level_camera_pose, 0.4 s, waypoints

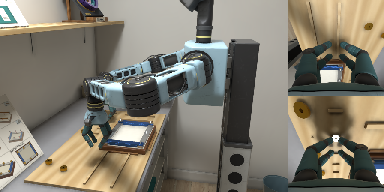R -207 543 1401, -1 100 -5, 98 0 -21, 10, tips 19 -13 132, 19 13 131, -19 13 131, -19 -13 131. L -176 463 935, 0 100 0, -98 0 20, 19, tips 18 17 131, 19 -18 131, -19 -17 131, -19 17 131. Base. Camera 1403, 0 29 96, 100 0 0
R448636600499600495598500479010t500500500i500500500m500500500r500500500 L456616484500600500402500520019t500500500i500500500m500500500r500500500 B500500500

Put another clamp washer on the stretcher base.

R448637600499600495598500480000t500508500i500495500m500493500r500507500
